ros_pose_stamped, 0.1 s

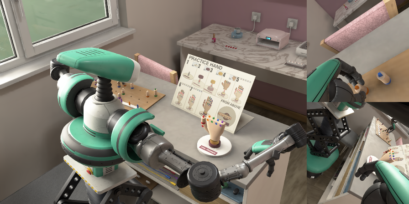R 330 -528 175, 1 0 -100, -6 100 0, 65, tips 15 7 124, 24 87 126, 7 87 125, -10 41 66, -21 39 60. L 534 569 40, 0 1 -100, -95 -32 0, 11, tips 15 -32 124, 24 -58 125, 6 -58 125, -10 -40 63, -21 -39 57. Base. Camera -523 -998 1037, 54 66 -52, 75 -65 -5
right_pose: {position: {x: 0.3297, y: -0.5285, z: 0.1754}, orientation: {x: -0.032, y: 0.999, z: 0.001, w: 0.006}}
right_gripper: {position: 0.0654}
right_thumb: {thumb_x: 0.0146, thumb_y: 0.0069, thumb_z: 0.1240}
right_index: {index_x: 0.0237, index_y: 0.0873, index_z: 0.1255}
right_middle: {middle_x: 0.0067, middle_y: 0.0874, middle_z: 0.1254}
right_ring: {ring_x: -0.0096, ring_y: 0.0406, ring_z: 0.0662}
right_little: {little_x: -0.0214, little_y: 0.0390, little_z: 0.0597}
left_pose: {position: {x: 0.5338, y: 0.5689, z: 0.0397}, orientation: {x: -0.812, y: 0.583, z: 0.004, w: 0.004}}
left_gripper: {position: 0.0108}
left_thumb: {thumb_x: 0.0152, thumb_y: -0.0324, thumb_z: 0.1240}
left_index: {index_x: 0.0236, index_y: -0.0580, index_z: 0.1254}
left_middle: {middle_x: 0.0059, middle_y: -0.0584, middle_z: 0.1251}
left_ring: {ring_x: -0.0097, ring_y: -0.0398, ring_z: 0.0628}
left_little: {little_x: -0.0209, little_y: -0.0394, little_z: 0.0566}
base: {forward: 0.0000, left: 0.0000, turn_left: 0.000}

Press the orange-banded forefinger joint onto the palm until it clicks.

right_gripper: {position: 0.0658}
right_thumb: {thumb_x: 0.0147, thumb_y: 0.0067, thumb_z: 0.1240}
right_index: {index_x: 0.0237, index_y: 0.0875, index_z: 0.1255}
right_middle: {middle_x: 0.0067, middle_y: 0.0875, middle_z: 0.1254}
right_little: {little_x: -0.0212, little_y: 0.0395, little_z: 0.0592}
left_pose: {position: {x: 0.5338, y: 0.5689, z: 0.0398}, orientation: {x: -0.812, y: 0.583, z: 0.004, w: 0.004}}
left_gripper: {position: 0.0000}
left_thumb: {thumb_x: 0.0160, thumb_y: -0.0434, thumb_z: 0.1205}
left_index: {index_x: 0.0226, index_y: -0.0528, index_z: 0.1237}
left_middle: {middle_x: 0.0060, middle_y: -0.0524, middle_z: 0.1231}
left_ring: {ring_x: -0.0097, ring_y: -0.0398, ring_z: 0.0605}
left_little: {little_x: -0.0201, little_y: -0.0394, little_z: 0.0554}
base: {forward: 0.0001, left: -0.0001, turn_left: 0.000}
